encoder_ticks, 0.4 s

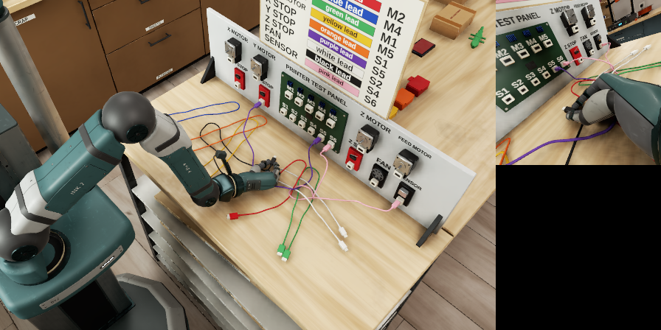R joints -75 49 117 -57 75, 189 617 9, -37 84 -39, 91 41 1, 1, tips 17 33 126, 16 55 126, 6 43 67. Torso joints 611. Base. Camera 715 27 1009, -45 42 -78, 69 72 -1
1197,2603,3374,1394,2904,1,17,33,126,16,55,126,6,43,67,611,0,0,2048

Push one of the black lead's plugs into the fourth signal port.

1197,2573,3387,1415,2908,0,16,51,121,18,41,121,6,44,65,610,0,0,2047
